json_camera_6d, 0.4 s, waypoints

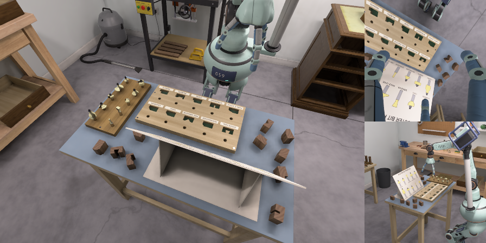R 191 -219 552, 1 61 79, 92 31 -25, 142, tips 0 -82 147, 71 41 147, -71 41 147. Base. Camera 612, -1 -61 -79
{"arm": {"position": [0.191, -0.219, 0.552], "rotation": [0.398, -0.728, 0.558, 0.917, 0.311, -0.249], "gripper": 0.142, "thumb": [0.000, -0.082, 0.147], "index": [0.071, 0.041, 0.147], "middle": [-0.071, 0.041, 0.147]}, "base": [0.000, 0.000, 0.000]}

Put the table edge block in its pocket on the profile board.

{"arm": {"position": [0.192, -0.219, 0.552], "rotation": [0.398, -0.729, 0.557, 0.917, 0.311, -0.249], "gripper": 0.142, "thumb": [0.000, -0.082, 0.147], "index": [0.071, 0.041, 0.147], "middle": [-0.071, 0.041, 0.147]}, "base": [0.006, 0.066, 0.010]}
